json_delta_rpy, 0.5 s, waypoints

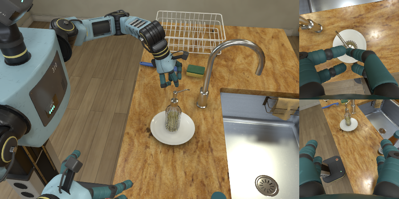R 337 -280 431, 27 77 -58, 92 -38 -8, 112, tips 19 -66 131, 19 66 131, -19 66 131, -19 -66 131. L 489 202 275, 42 -6 -91, -17 -99 -1, 0, tips 2 0 131, 19 -12 108, -19 -12 109, -19 12 109. Camera 476 -524 925, -8 70 -71, 99 12 0

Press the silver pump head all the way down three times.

{"right": {"position": {"x": -0.1, "y": -0.1, "z": 0.0}, "rotation": {"roll": 0.0, "pitch": -0.1, "yaw": 0.0}}, "left": {"position": {"x": -1.6, "y": -1.7, "z": -20.5}, "thumb": {"thumb_x": -1.3, "thumb_y": -0.4, "thumb_z": 1.3}, "index": {"index_x": 0.0, "index_y": -1.0, "index_z": -2.0}, "middle": {"middle_x": 0.0, "middle_y": 0.0, "middle_z": -4.0}, "ring": {"ring_x": 0.0, "ring_y": 1.3, "ring_z": -2.4}}}
